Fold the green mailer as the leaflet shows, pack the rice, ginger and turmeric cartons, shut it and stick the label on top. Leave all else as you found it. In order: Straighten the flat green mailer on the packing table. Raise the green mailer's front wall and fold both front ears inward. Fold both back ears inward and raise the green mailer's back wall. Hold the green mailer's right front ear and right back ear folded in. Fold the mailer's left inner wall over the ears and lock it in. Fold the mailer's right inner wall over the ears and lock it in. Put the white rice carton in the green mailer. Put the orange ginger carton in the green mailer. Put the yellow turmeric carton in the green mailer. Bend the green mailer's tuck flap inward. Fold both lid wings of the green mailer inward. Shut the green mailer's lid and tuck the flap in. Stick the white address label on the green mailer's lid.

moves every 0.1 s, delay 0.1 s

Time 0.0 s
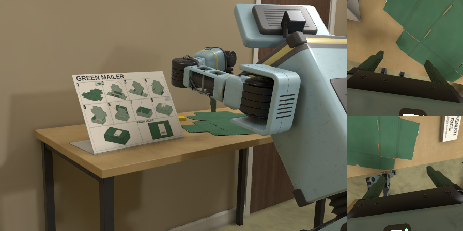C510 R645548700500600500577500564110e713505664 L553565655500600501577499564110e510521592

hold
R500498500 L500498500
R500493500e500492499 L500493500e501504501
R500487500e500484497 L500487500e502503502
R500481500e500479497 L500481500e504499502
R501477500e500476496 L500477500e505494501
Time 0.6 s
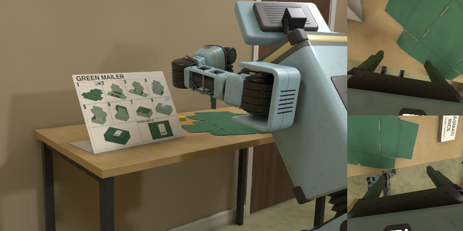C510 R645544700500600500577500564110e713501664 L553561655500600501577499564110e510522592

R500476500e500474496 L501476500e505490501
R500480499500500500500e500477497 L500480499500500501500e504489500
R500480500e501478497 L500480500e504487499
R501480500e500477497 L500480500e504486499
R500480500501500500500e500477497 L500480500e503486499
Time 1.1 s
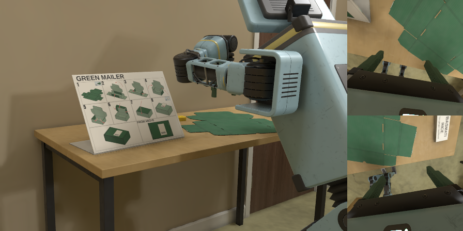C510 R646532700499600500577500564110e713489662 L553549655500600501577500564110e512516593

R500479500e500477497 L500480500e504486499
R500480500e500477498 L500480500501500500500e504485499
R500480500e500475498 L500479500e504484498
R500478500e500473497 L500477500e505482498
R501477500e500473496 L500478500e506481498
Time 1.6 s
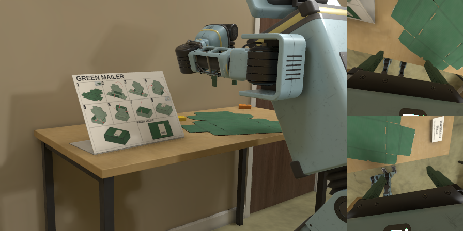C510 R646520700499600501577500564110e713476661 L553537655500600502577499564110e515508592

R501478500e500473496 L500479500e507482498
R500479500e500473496 L500479500e507482498
R500481500e499474497 L500480500e508483497
R500481500e499473497 L500482499e509485497
R500482500e498471497 L500484500e510485496
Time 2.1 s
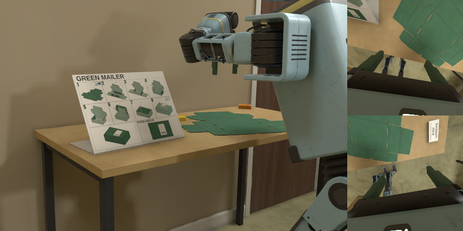C510 R646509700499600501577500564110e712461659 L553525655500600502577499564110e518498591

R500488501e498473497 L500490500499500500500e511488495
R500497501499500500500e497484500 Le509498498
R499502501e497496502 L500503500499500499500
hold
hold
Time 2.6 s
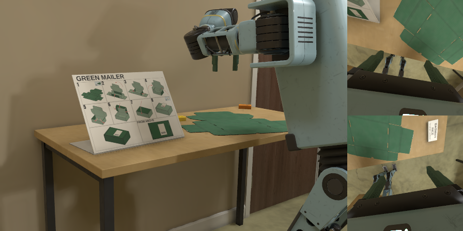C510 R645506700500600500577501564110e711450658 L553523655501600500577499564110e523495589

hold
R501499499500500500500
B500499500
L500499501 B500496500
B500492499
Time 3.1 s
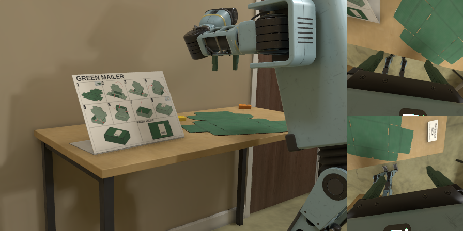C510 R646505700500600500577500564110e711451658 L553523655501600501577499564110e523495589

B501487499
B501482499
B501477498
B501474498
B501471498
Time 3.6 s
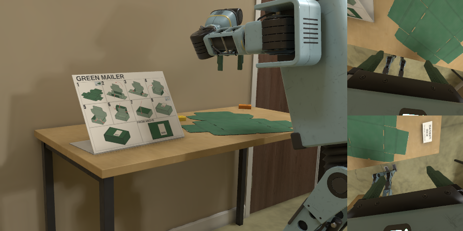C510 R653505706500600500577500564110e717451663 L560522662501600501577499564110e529495595

B501468498
B502466497
B502464497
R500500501 B502463497
B501462497
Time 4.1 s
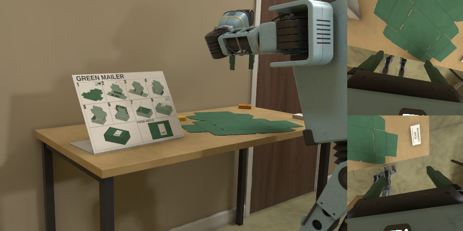C510 R668505718499600500578500563110e731451674 L575522675501600501578499563110e542495608

B501463497
B501463497
B502465497
B502467498
B501470498
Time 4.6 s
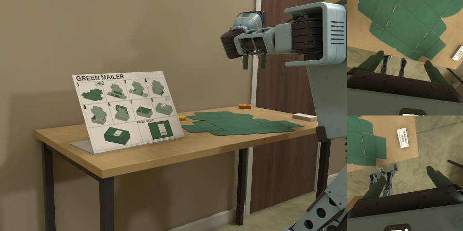C510 R685505731499600500578501562110e748451686 L591522689500600501578499562110e558495622

B501472498
B501476498
B501480498
B501484499
B501488499
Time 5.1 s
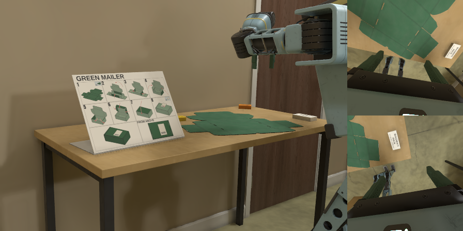C510 R696505740499600500579501562110e759451695 L602522698500600501579499562110e569495632

B500493500
hold
hold
hold
hold
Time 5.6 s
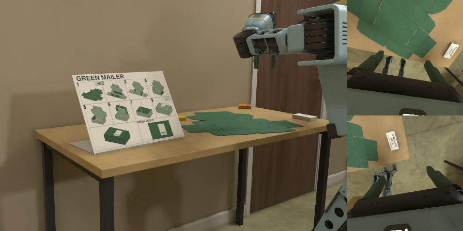C510 R698505741499600500579501562110e762451697 L604522700500600501579499562110e571495635

hold
hold
hold
hold
hold
R501501501500501500500
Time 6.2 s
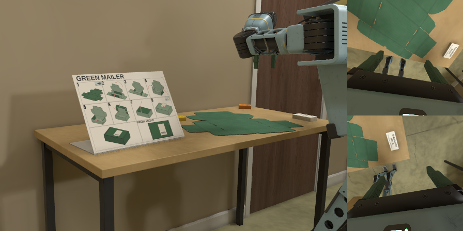C510 R698505741499600500579500562110e762451697 L604522700501600501579499562110e571495635

R504503501500502501500
R507505502500504501500
R510507502499506502500
R512510503499508502500
R514513503498509503500e512514497
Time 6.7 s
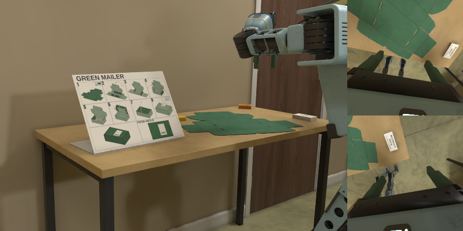C510 R701507742497600499583503556110e764454697 L604522700501600501579499562110e571495635

R515517503498510503500e513516496
R514521502498511504500e514521497
R512524501497512504500
R510527500496513504500
R507532499495513504500e512534500
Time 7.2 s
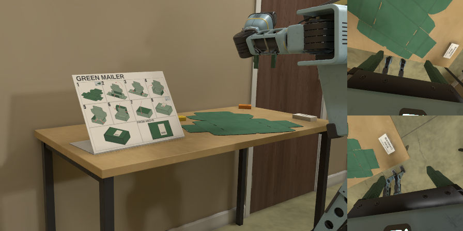C510 R709518744490599496592511537110e772464695 L604522700501600501579499562110e571495635

R501535497494512505500e509538502
R494538495494511505500e505539504
R487539493493510504500e501538505
R479538491493508504500
R472540489493507504500e491541510
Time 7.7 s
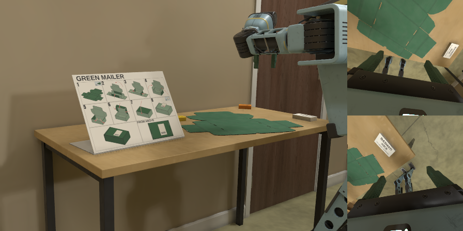C510 R706538741480597487596522514110e775483697 L604522700501600501579499562110e571495635

R465536488494505504500e486538512
R458533485494503503500e479535516
R452530482494502501500e474533518
R449525481495500501500e470528519
R447521479497498500500e467524519
